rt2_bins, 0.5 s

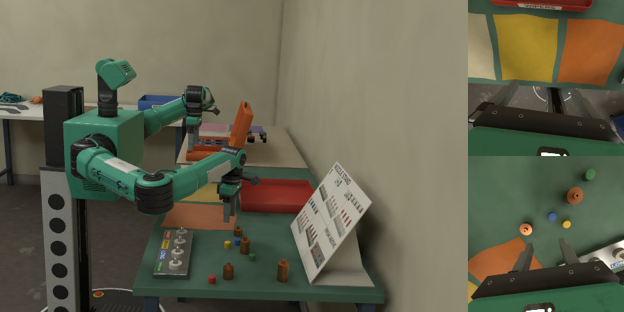R 549 -196 90, -1 0 -100, -18 -98 0, 53. L 351 181 239, 0 0 -100, 0 -100 0, 110. Base. Camera 684 -1715 713, -8 96 -26, 99 10 5

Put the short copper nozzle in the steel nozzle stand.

0 152 159 116 128 128 128 132 128 128 128 128 128 128 0 128 128 128
